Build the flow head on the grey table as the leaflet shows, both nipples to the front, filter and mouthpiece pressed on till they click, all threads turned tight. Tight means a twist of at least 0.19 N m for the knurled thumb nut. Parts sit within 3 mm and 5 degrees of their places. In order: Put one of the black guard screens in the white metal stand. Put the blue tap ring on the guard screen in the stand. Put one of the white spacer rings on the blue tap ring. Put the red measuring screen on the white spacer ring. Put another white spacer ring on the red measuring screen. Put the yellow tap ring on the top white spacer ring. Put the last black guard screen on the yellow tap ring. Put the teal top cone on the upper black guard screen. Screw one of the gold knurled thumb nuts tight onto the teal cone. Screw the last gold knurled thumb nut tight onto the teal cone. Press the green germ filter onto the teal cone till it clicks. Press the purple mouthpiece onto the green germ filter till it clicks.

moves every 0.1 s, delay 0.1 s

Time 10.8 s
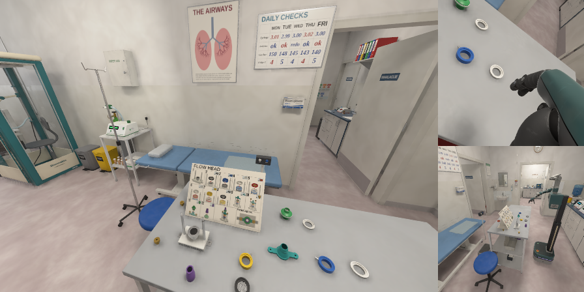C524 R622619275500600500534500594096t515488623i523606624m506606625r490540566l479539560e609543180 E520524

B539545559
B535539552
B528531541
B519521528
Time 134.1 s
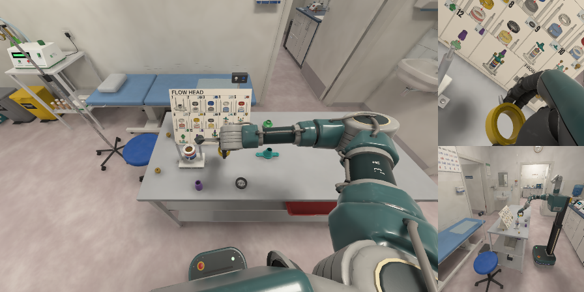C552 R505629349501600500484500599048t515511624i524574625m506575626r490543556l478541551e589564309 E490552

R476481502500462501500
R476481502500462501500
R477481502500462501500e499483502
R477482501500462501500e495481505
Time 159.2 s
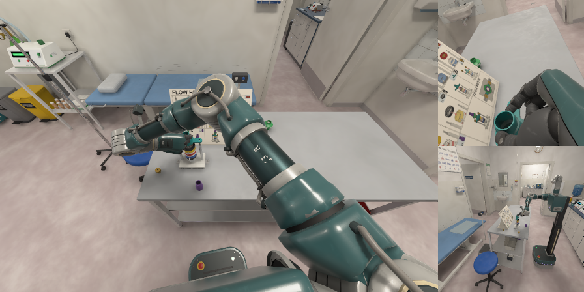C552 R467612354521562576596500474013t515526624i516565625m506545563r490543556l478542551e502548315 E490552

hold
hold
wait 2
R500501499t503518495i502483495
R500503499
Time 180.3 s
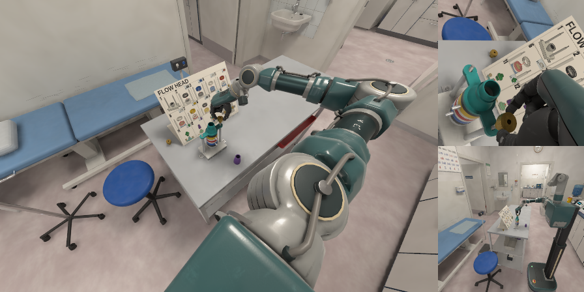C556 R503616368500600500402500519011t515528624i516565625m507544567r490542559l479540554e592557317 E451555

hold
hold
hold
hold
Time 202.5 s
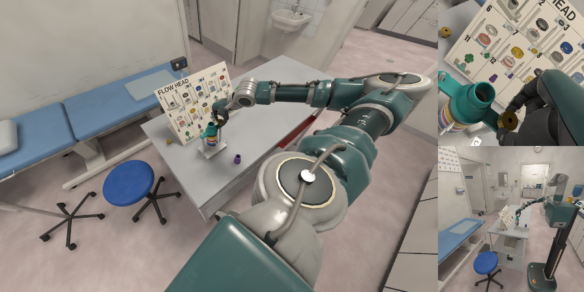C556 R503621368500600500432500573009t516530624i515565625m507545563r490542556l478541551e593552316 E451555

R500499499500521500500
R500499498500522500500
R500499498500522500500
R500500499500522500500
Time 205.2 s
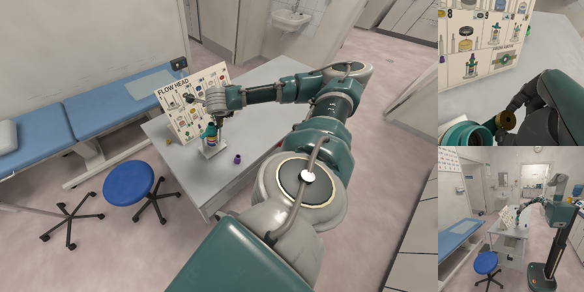C556 R504621368500600500528500596014t516527624i516567625m507545562r490543556l478541551e577554332 E451555

R499499498500460500500t499494500i500504500m500498506r500499502l501498503
R501499497500449500500t499496500m500498507r500498506l501498505
R500498497500447501500m500499507r500499504
R499499498500451501500i499500500m500500506r500499507
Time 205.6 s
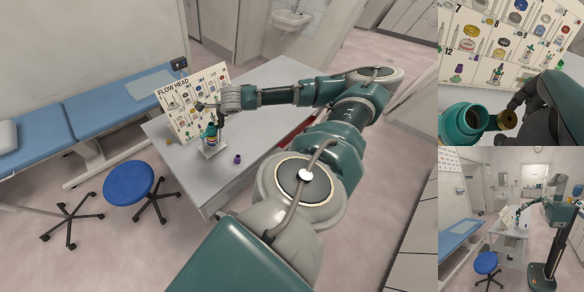C556 R503621368501600499466501594020t515522624i516571625m507543570r490541561l479539555e589551321 E451555

R499499499501456501500r500499505l500500502
R499499499501460501500r500499503e506488491
R499498500500464502500r500500502l500500502
R499498500500466502500m500500501r500500501
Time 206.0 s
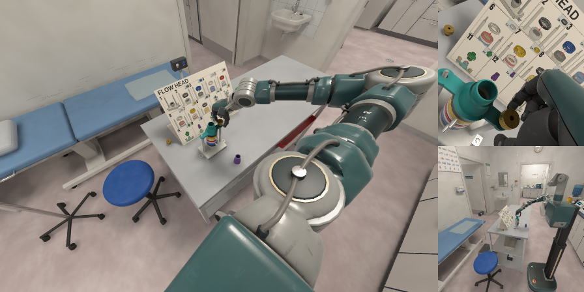C556 R504622367501600499420501560020t515522624i515571625m507543573r490540565l478539557e592548317 E451555

R499499500500466501500l500500502
R499499499501465501500
R499499499501464501500
R499499499500468501500
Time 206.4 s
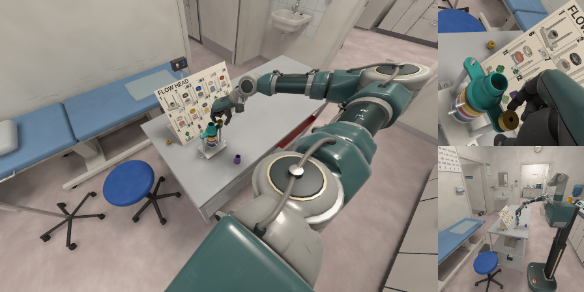C556 R504622368500600500401500515020t515522624i515571625m507543574r490540566l478539559e590549320 E451555

R498499498500480501500l501500500
hold
hold
hold
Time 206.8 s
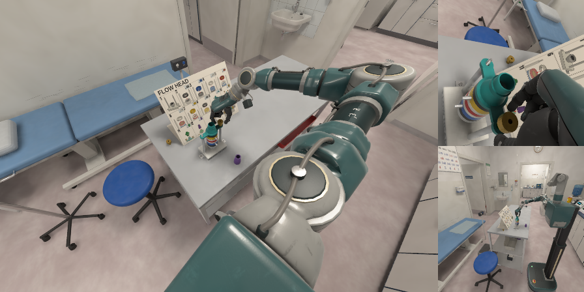C556 R503622368499600500400499498020t515522624i515571625m507543574r490540566l479539559e588550322 E451555

hold
hold
R500500499
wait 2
R501500499i500499500
R501500499500501500500t499506500i500493500
Rt500511500i501488500
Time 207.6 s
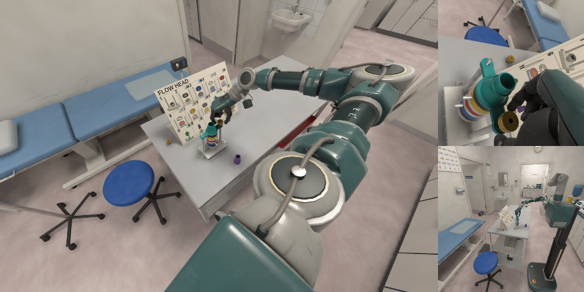C556 R503622368500600500400500498020t515522624i515571625m507543574r490540566l479539559e588550322 E451555

R500499499500502499500t500511500i501489500
Rt501500500i500497499
R501499499500503500500t501506497i502490496m500500498r500500498l500500499
R501499499500508500500t502514495i503483494m500500497r500500497l500500497
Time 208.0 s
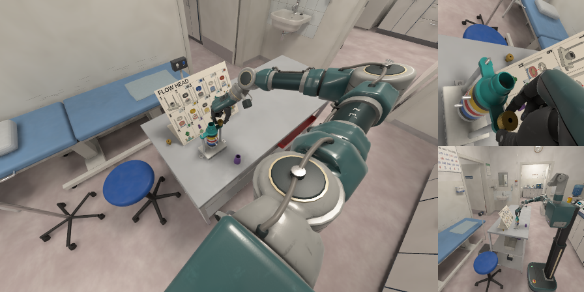C556 R503622368500600499400500500011t515528625i515566626m507543574r490540566l479539559e588550322 E451555

R501499498500515500500t501519494i503480493m500500497
R500499498501520500500m500500497r500500497l501501497
R500499498501522500500t502518494i503478492m500500497r500500497
R500498499500523500500m500500497l501501498
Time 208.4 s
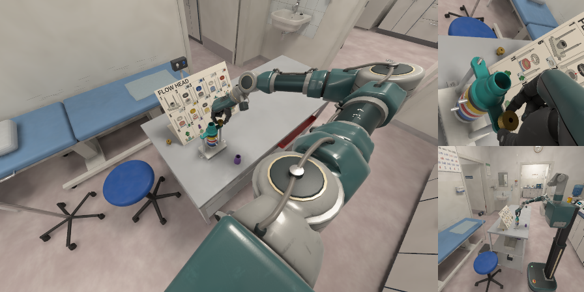C556 R503622368500600500402500522009t514530624i515565625m507543570r490540562l479540556e590548319 E451555

R500499499500521500500m500500497r500500497l500500498
R500498499501514500500
Rt503512497i501485496m500500497r500501497l500500498
Rt503510498i501488497m500500497r500501497l500501498
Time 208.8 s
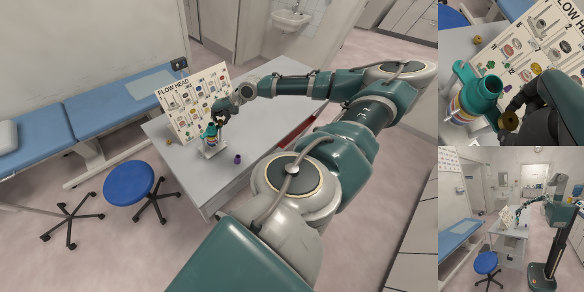C556 R503622368500600500411500545009t514530624i516564625m507543567r490540559l479540553e591546318 E451555

Rt504512497i502485496m500500497
R501499499500501500500t503516495i503482494m500501498r499501498l500501499
R501499499500509500500t503518494i503480493l500501499
R500499498500517500500t503519494i503479493m500501499r499501499e502501498
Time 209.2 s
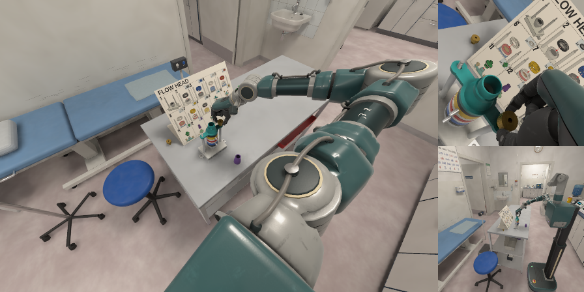C556 R503622368500600500411500547009t515530624i516564626m507544564r490541557l478541551e592546317 E451555

R500499498500521500500r500502499
R500499498500522500500
R500499498500522500500t503512496i501486495
R500499499500522500500t503510497i500488496
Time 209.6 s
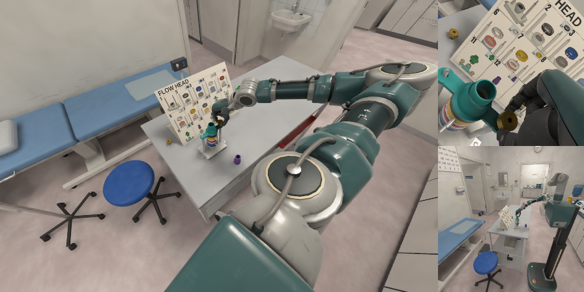C556 R503622368499600500429500570009t515530624i517564626m507545563r490543556l478542551e592547317 E451555

R500499499500522500500t503507498i500491497
R501499498500521499500
R501499498500514499500
R500499498t504509498
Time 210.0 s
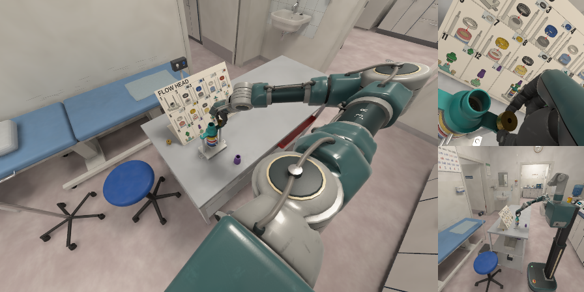C556 R503622368500600500452500588011t515529624i516564625m507545563r490543556l478542551e590549319 E451555

Rt504512497i501489497
Rt504514496i502487496
Rt503511497i501489497
Rt501503499i500496499
R500498498t500499500i500501500
R500499498t500498500i500501500
Rt500498500i500502500
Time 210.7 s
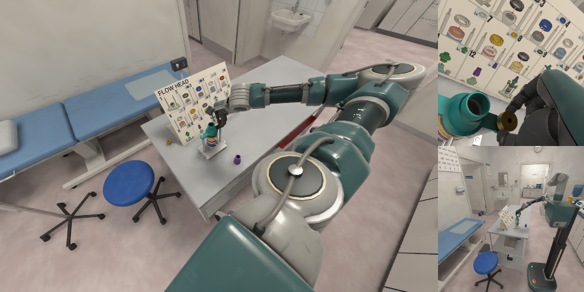C556 R503622368500600500454500589013t514527624i516566625m507545563r490543556l478542551e590549319 E451555

Rt500497500i500502500
R500499498500498500500t500496500i500504500
R500499498500485500500i500503500
R500499498500472500500i500503500m500499505r500498504l500498504e506487492
R500499498500465500500t501499501m500498507l500499503e500481497
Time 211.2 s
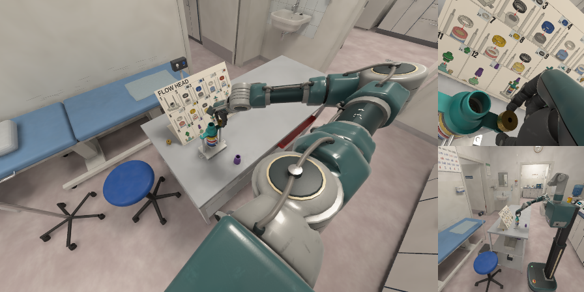C556 R503622368500600500442501582018t514524624i515570625m507545563r490543556l478542551e591547318 E451555

R500499498500467501500m499499509r500498507l501498506
R499499499500469501500r500500504l500500503
R500499499501470501500m500501504r500500504l500500503
R500500498500468500500r500500502l500500502
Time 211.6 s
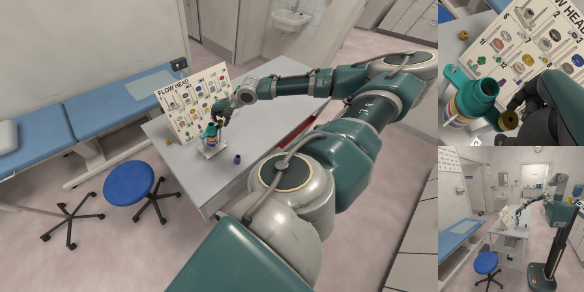C556 R503622368500600499412501547019t515523625i516571626m506543572r490541563l478540557e590543318 E451555

R499500498500466500500r500500502
R498500498500465501500m500500501r500500502
R498499498500475501500l501500501
R499499498500488501500r500499501
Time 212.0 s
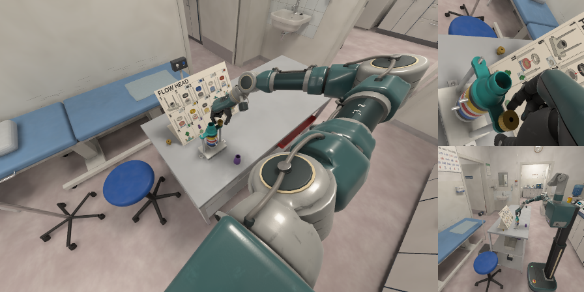C556 R503622368500600500400500503019t515523625i516571626m507544574r490541565l478540558e587547322 E451555

hold
Rl500499501
Rt500502500i499499500
R500499499t500508500i499493500
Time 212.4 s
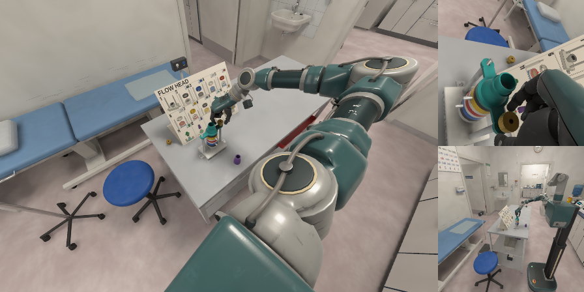C556 R503622368499600499400499498019t515523625i516571626m507543574r490540566l479539559e587547322 E451555

R501499500500501499500t500512500i500488500
R501499500t500503499i500496499
R501500499501502500500t501512496i502488496m500500499r500500499l500500499
R500500499t502524491i504475490m500500497r500500497l501500497
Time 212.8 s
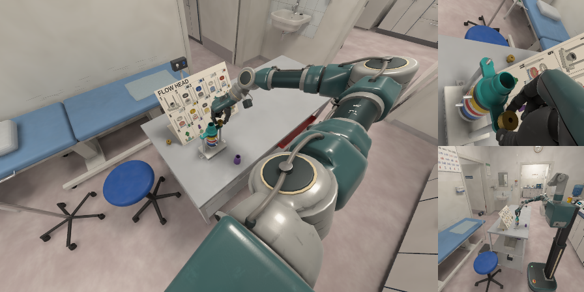C556 R504622368500600499400500499011t515529625i515566626m507544574r490540566l479539560e587547322 E451555

R500499499500502500500t504535484i507466484
R500499499500504500500m500500497r500500497l501501497
R500499499500507500500i507466484m500500497r500500497l501501497
R500498499500510500500t504533485m500500497
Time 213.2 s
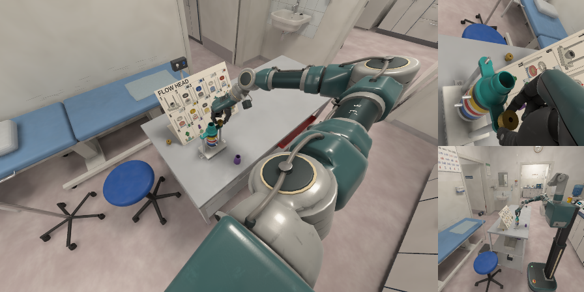C556 R504622368500600500400500503008t515531624i515565625m507544571r490540562l479539556e588546322 E451555

R500499499500513500500m500500497r500500497l500500498
R500499499500514500500
R500499499501515500500m500500497r500501497l500500498
R500499499501515500500
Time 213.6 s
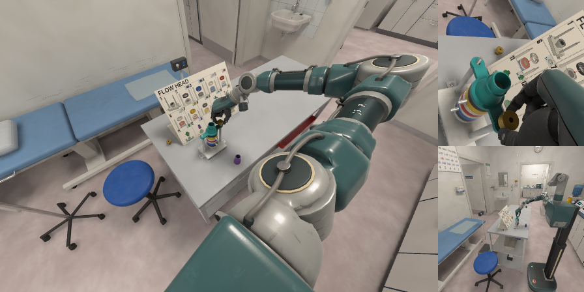C556 R503622368500600499402500521008t513531624i515565625m507544567r490540559l479540554e589544320 E451555

R500499500500515500500m500500497l500501498
R500499500500515500500t508534485m500500497r499501498
R500499500500515500500
R500499500501514500500m500501499r500501499l500501499
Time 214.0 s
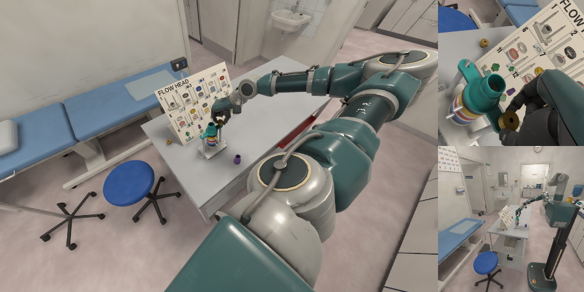C556 R503622368499600499409500541008t512531624i515564625m507544564r490541557l478541552e590542319 E451555

R500499500501514500500
R500499500500511500500t509534484r500502499
hold
hold
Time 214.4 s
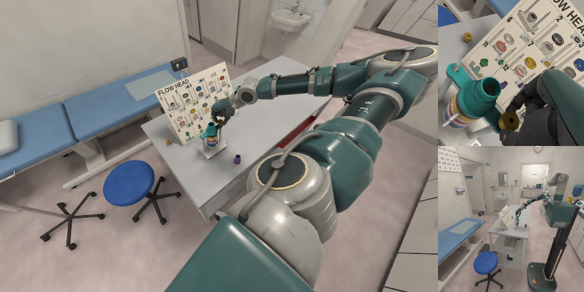C555 R503622368499600499416499555008t511531624i516564625m507545563r490543556l478541551e590541319 E451555

R501499500500507499500t511534484i506468485
R501499500500513499500
R501499500501516499500
R501499500501515499500
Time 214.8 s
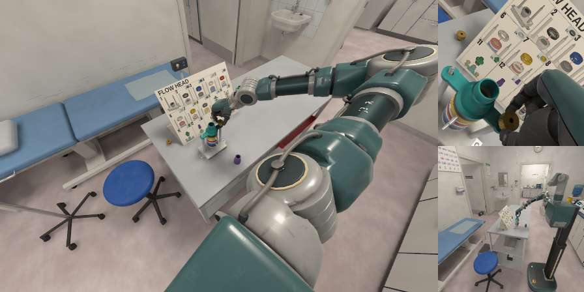C556 R503622368499600499423500564008t511531624i516564625m507545563r490543556l478542551e590541319 E451555

R501499500500510500500t512535484
hold
hold
R502498500501501499500t511527490i504475490
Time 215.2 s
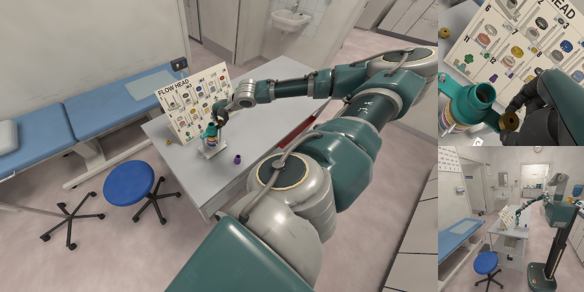C556 R503622368499600499430500571008t511531624i516564625m507545563r490543556l478542551e590542319 E451555

Rt504510498i501491498
R501499500t500499500i499500500
Ri497501500
Rt500498499i499502499
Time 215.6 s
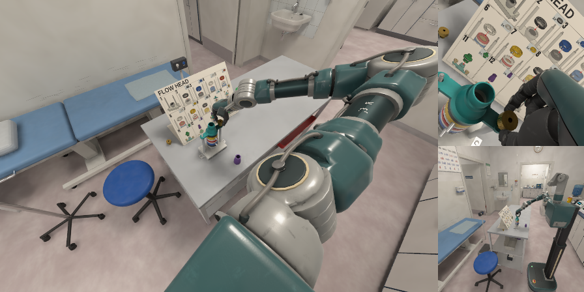C556 R503622368499600500430500572011t511529624i517566626m507545563r490543556l478542551e590542319 E451555

R501499499500499500500t500498499i500502499
R500499497500489500500t500493500i500505500m500500502r500499501l500499501
R499499496500478500500t502493501i499506501m500499505r500499502
R499499497500473500500t503495501m500500506r500498506l501498505
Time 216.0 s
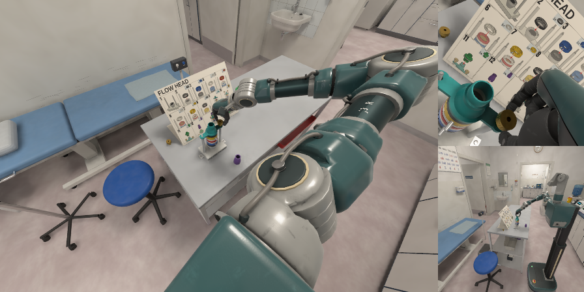C556 R503622368500600500424500564017t511525624i516570625m507545564r490543556l478541551e590540318 E451555

R500500499500472500500t503499500i499501500m499500506r500499504l501499504
R500500499500471500500t502500500i500498500m499500506r500497504
R499500498500468500500i500498500r500499505l500500502
R498500497500464500500i500499500
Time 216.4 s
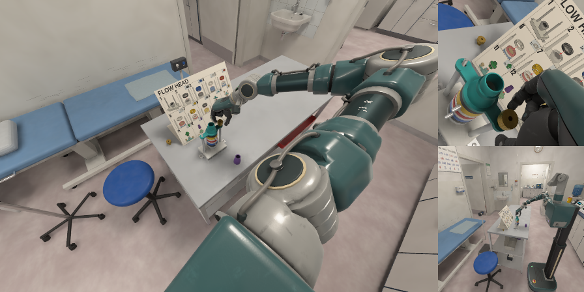C556 R504622368500600499404500529021t514522624i515572626m506544572r490540562l479540555e588543320 E451555

R498499498500471501500m500500502l500500502
R499499498500485501500l500500502
Rr500500501
Rl500500502
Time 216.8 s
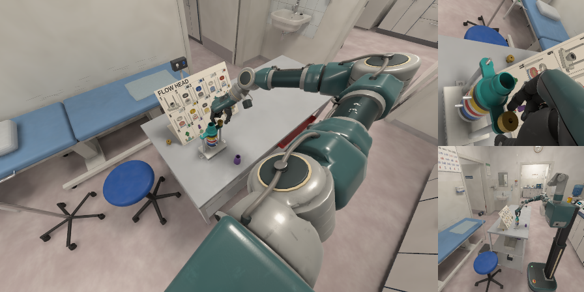C556 R503622368500600499400500497021t515522624i515572626m506544574r490540565l478539558e587546322 E451555

R500499498l501500501
hold
hold
R499499499
hold
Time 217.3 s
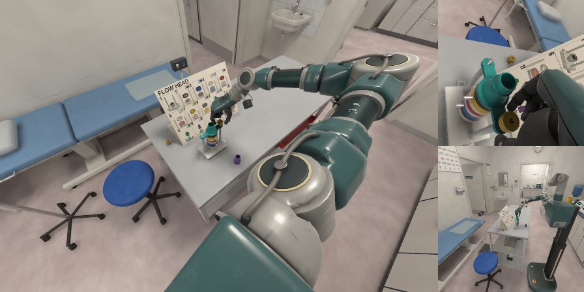C556 R503622368500600499400500498021t515522624i515572626m506544574r490540566l479539559e586546323 E451555

hold
Ri500499500
R500499500500501500500t501506500i500493500
R501499501t500511500i500488500
R501499500501501500500t500511500i500488500
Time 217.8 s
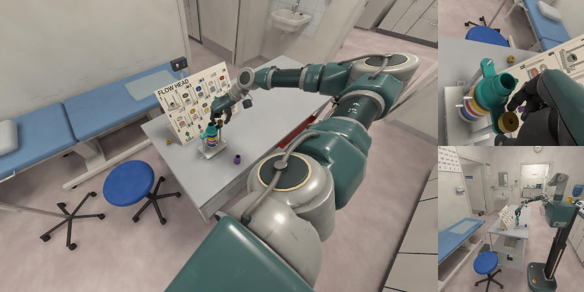C556 R503622368500600499400500498016t515525624i515568626m506544574r490540566l479539559e586546323 E451555

R500499499501502500500t500506500i500497499
Rt501511497i502485495m500500498r500500499l500500499
R500500499500502500500t503524490i505473488m500500497r500500497l500500497
R500500499500504500500t504533484i507464482
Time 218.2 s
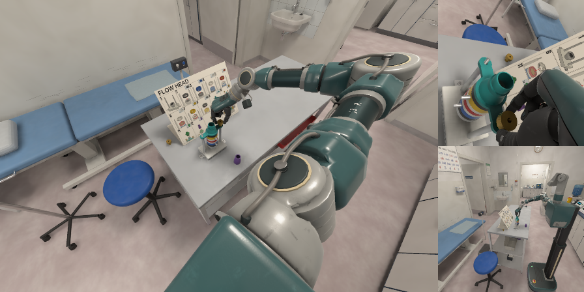C556 R503622369500600500400500500010t515530625i515565626m506544574r490540566l479540559e587546323 E451555

R500499498500507500500m500500497r500500497
R501499498500509500500t505534485i507464483m500500497r500500497l501501498
R500499498500511500500t505534485m500500497l501501498
R500499499500512500500i507464482m500500497r500500497l500501498
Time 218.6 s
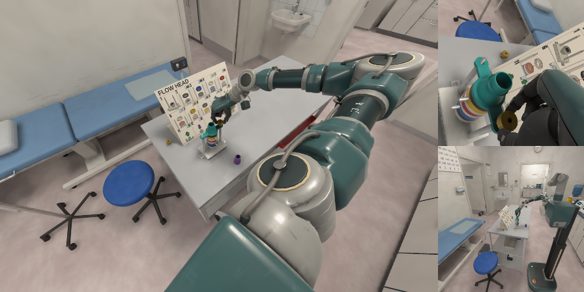C556 R503622368500600499401500510008t513530624i516563626m506544570r490540562l479540555e588544321 E451555

R501499499500512500500
R501499499501512500500t509535484m500500497r500500497l500500498
R501499500501512500500
R501499500500508500500m500500497r500501498l500501498
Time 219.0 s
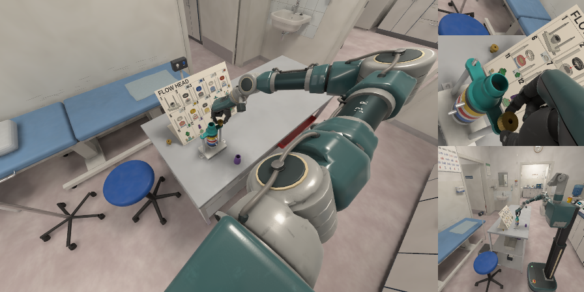C556 R503622368499600500404499527008t510530623i516563626m506544567r490540559l479541553e589542320 E451555

hold
R501499500t513534485m500500497l500501499
Ri506465483m500501498r499501499
R501499500501502499500
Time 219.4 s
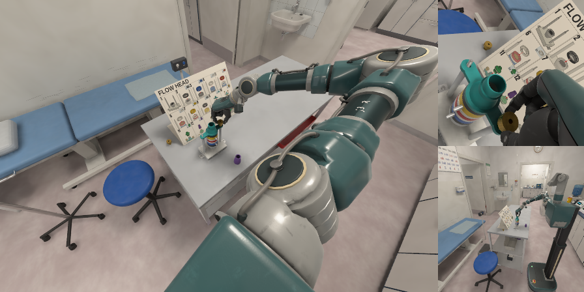C556 R503622368499600499405499531008t509530623i516563626m506544563r490541557l478542552e589542320 E451555

R501499500501506499500t514535484r499501499l500500499
R501499500500510499500
R501499500500512500500
R501499499500512500500t515535484r500502499
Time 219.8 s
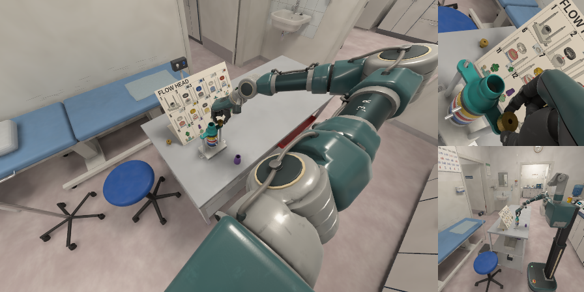C556 R503622369500600500408500539008t511530623i516563626m506545563r490542556l478542551e589540320 E451555

hold
hold
R499499496500501500500
hold
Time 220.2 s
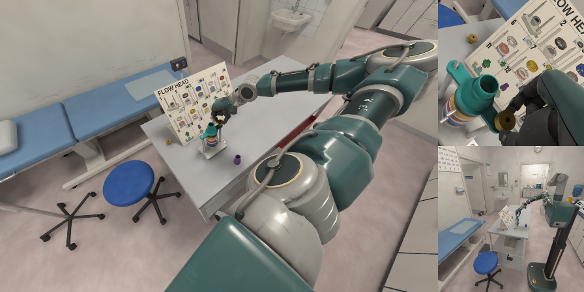C556 R503622369499600500412499547008t512531623i516562626m506545563r490543556l478542551e589539319 E451555

hold
R499499495500504499500
R499500495500507499500
R499500495500509499500
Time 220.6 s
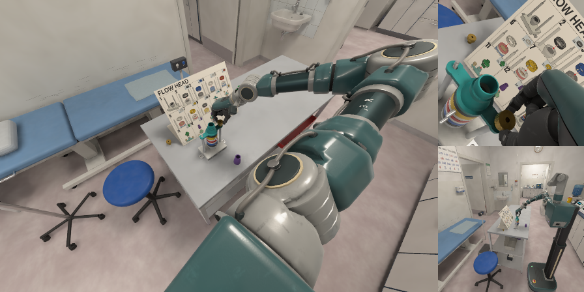C556 R503622369500600500413500550008t511531623i516562626m506545563r490543556l478542551e589539319 E451555

R499499496499509500500t515535484i506466483
hold
Rt517535484
hold
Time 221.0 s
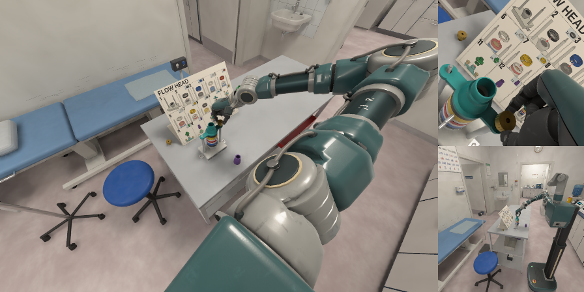C556 R503622369499600500418500557008t510531623i516562626m506545563r490543556l478542551e589539319 E451555

hold
Rt510519494i502482493
R499498496t499500500i500499500
Rt500499500i500501500
Rt501499500i500501500
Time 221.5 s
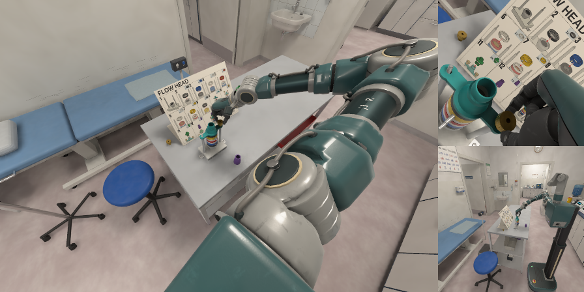C556 R503622368499600500418500557010t508529624i516564626m506545563r490543556l478542551e589539319 E451555

Rt502499500i500501500
Rt502498500i500502500
Rt504492500i500507499m500499504r500498504l500499503
Rt506492500i500508499m500499506
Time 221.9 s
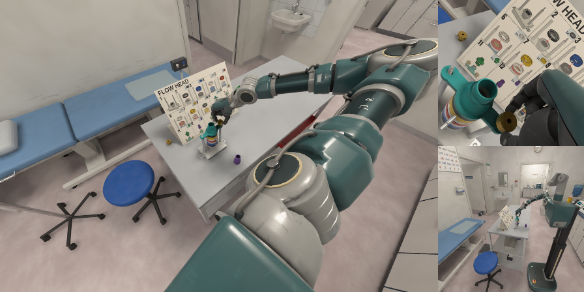C556 R503622368500600499418500557014t510527624i516566626m506545563r490543556l478542551e589539319 E451555

Rt504495501i499505500m500500506r500498507l501498506
R499497498m500500506r500500504l501499503
R499486498t501495500i500506500m500500505r500500504l501498503
R500474498t501489500i500511500m500500502r500500502l501499503
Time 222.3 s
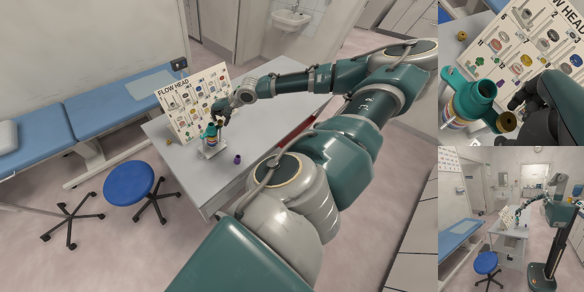C556 R503621368500600499418500557023t514520624i515573626m506544571r490541562l478540556e589538318 E451555

R500468498t501489500i500511500m500500502r500500502
R500471497m500499502r500500502
R499482498l500500501
Rr500499501
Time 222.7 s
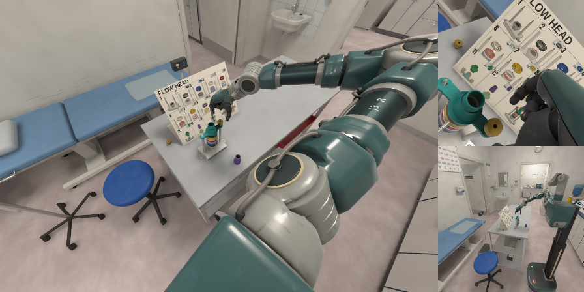C556 R503609368499600500418500557040t515509624i515585626m506544574r490541565l479539559e591536315 E451555

hold
R500500499
B500500501
B502505508
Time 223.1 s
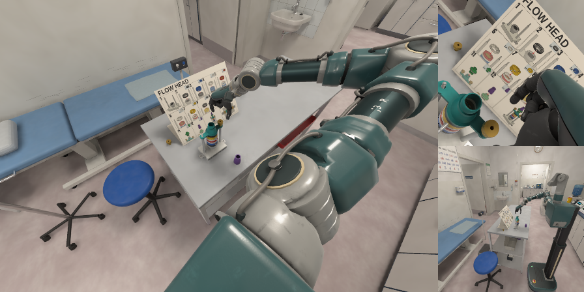C556 R503609368499600499418500557040t515508624i515585626m506543574r490540566l479539559e591536315 E451555

B505513522
B509523539
B512531554
B514538565
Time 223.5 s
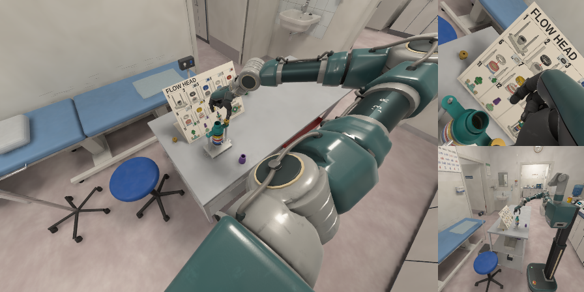C556 R502609368499600499418500557040t515508624i515585626m506543574r490540566l479539559e586535316 E451555

B515542572
B515543574
B515542573
B514539567
